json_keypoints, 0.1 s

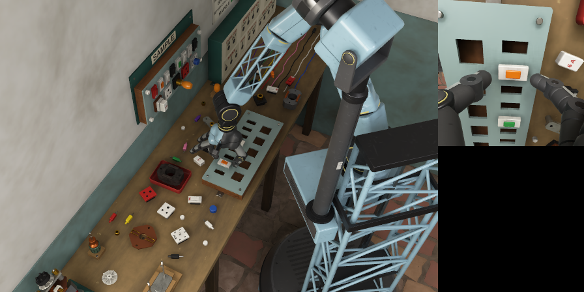R 313 402 874, 0 0 -100, 66 75 0, 55, tips 0 -40 176, 30 121 160, 0 38 178, -30 121 160. Camera -799 734 2347, 61 -17 -77, -26 -97 1
{"arm": {"points": [312.9, 402.5, 994.2, 288.3, 374.4, 874.2, 338.0, 430.5, 874.3], "thumb": [0.0, -40.1, 175.6], "index": [30.3, 120.8, 159.9], "middle": [0.0, 38.2, 178.0], "ring": [-30.3, 121.2, 159.7]}}

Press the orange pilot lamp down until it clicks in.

{"arm": {"points": [293.1, 378.1, 997.3, 268.3, 349.9, 877.3, 318.0, 406.1, 877.2], "thumb": [0.0, -40.9, 175.9], "index": [30.3, 124.5, 157.5], "middle": [0.0, 38.6, 178.4], "ring": [-30.3, 123.8, 158.1]}}
